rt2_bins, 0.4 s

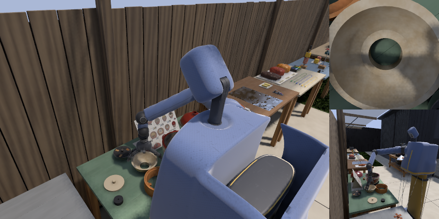R 697 -216 90, -1 -1 -100, 65 76 -2, 152, tips 0 -119 157, 15 118 160, -15 118 161. Base. Camera -228 479 1211, 62 -59 -51, -67 -74 3

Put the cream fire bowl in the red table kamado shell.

0 128 128 120 128 128 128 0 128 131 130 128 126 129 128 125 130 128 128 128
